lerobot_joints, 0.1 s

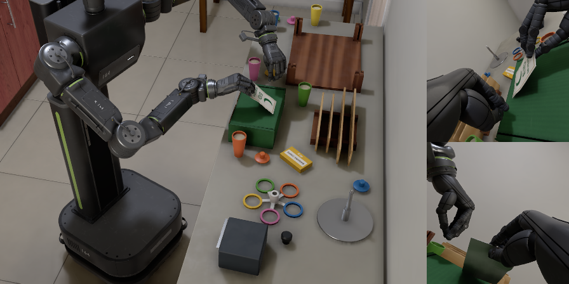R joints 55 4 -88 97 -40 -56 101, 490 225 150, 63 60 -50, 50 18 85, 0, tips 13 36 104, 18 44 106, 3 45 105, -10 45 101, -23 41 91. L joints 81 84 -89 108 106 -32 -21, 509 327 135, 19 -19 -96, -80 54 -26, 0, tips 8 -36 100, 18 -39 104, 3 -43 106, -11 -42 102, -23 -44 92. Torso joints 711. Base. Camera 1225 -1033 1257, -42 60 -68, 82 57 0
{"right_j1.pos": 55.0, "right_j2.pos": 3.8, "right_j3.pos": -88.4, "right_j4.pos": 97.4, "right_j5.pos": -40.4, "right_j6.pos": -55.7, "right_j7.pos": 100.9, "right_grip.pos": 0, "right_thumb_x.pos": 12.5, "right_thumb_y.pos": 35.8, "right_thumb_z.pos": 103.9, "right_index_x.pos": 18.4, "right_index_y.pos": 43.8, "right_index_z.pos": 105.6, "right_middle_x.pos": 3.1, "right_middle_y.pos": 45.4, "right_middle_z.pos": 104.9, "right_ring_x.pos": -9.9, "right_ring_y.pos": 45.3, "right_ring_z.pos": 101.2, "right_little_x.pos": -23.2, "right_little_y.pos": 41.3, "right_little_z.pos": 91.4, "left_j1.pos": 81.0, "left_j2.pos": 84.4, "left_j3.pos": -89.5, "left_j4.pos": 108.3, "left_j5.pos": 106.2, "left_j6.pos": -32.3, "left_j7.pos": -21.5, "left_grip.pos": 0, "left_thumb_x.pos": 7.6, "left_thumb_y.pos": -36.4, "left_thumb_z.pos": 100.4, "left_index_x.pos": 18.1, "left_index_y.pos": -38.9, "left_index_z.pos": 104.4, "left_middle_x.pos": 3.0, "left_middle_y.pos": -42.8, "left_middle_z.pos": 106.0, "left_ring_x.pos": -10.6, "left_ring_y.pos": -42.2, "left_ring_z.pos": 102.1, "left_little_x.pos": -23.2, "left_little_y.pos": -43.5, "left_little_z.pos": 91.7, "t1.pos": 710.6, "forward.pos": 0.0, "left.pos": 0.0, "turn_left.pos": 0.0}

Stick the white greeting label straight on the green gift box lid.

{"right_j1.pos": 54.5, "right_j2.pos": 4.0, "right_j3.pos": -88.1, "right_j4.pos": 97.4, "right_j5.pos": -41.3, "right_j6.pos": -55.5, "right_j7.pos": 102.0, "right_grip.pos": 0, "right_thumb_x.pos": 13.2, "right_thumb_y.pos": 44.0, "right_thumb_z.pos": 100.9, "right_index_x.pos": 17.3, "right_index_y.pos": 36.1, "right_index_z.pos": 102.6, "right_middle_x.pos": 3.7, "right_middle_y.pos": 40.7, "right_middle_z.pos": 102.7, "right_ring_x.pos": -9.9, "right_ring_y.pos": 45.6, "right_ring_z.pos": 101.3, "right_little_x.pos": -23.3, "right_little_y.pos": 41.3, "right_little_z.pos": 91.4, "left_j1.pos": 81.0, "left_j2.pos": 84.4, "left_j3.pos": -89.5, "left_j4.pos": 108.4, "left_j5.pos": 105.9, "left_j6.pos": -32.3, "left_j7.pos": -21.2, "left_grip.pos": 0, "left_thumb_x.pos": 6.8, "left_thumb_y.pos": -37.4, "left_thumb_z.pos": 100.5, "left_index_x.pos": 18.5, "left_index_y.pos": -38.5, "left_index_z.pos": 103.8, "left_middle_x.pos": 3.0, "left_middle_y.pos": -40.2, "left_middle_z.pos": 104.6, "left_ring_x.pos": -10.6, "left_ring_y.pos": -42.2, "left_ring_z.pos": 102.1, "left_little_x.pos": -23.2, "left_little_y.pos": -43.6, "left_little_z.pos": 91.7, "t1.pos": 710.6, "forward.pos": 0.0, "left.pos": 0.0, "turn_left.pos": 0.0}
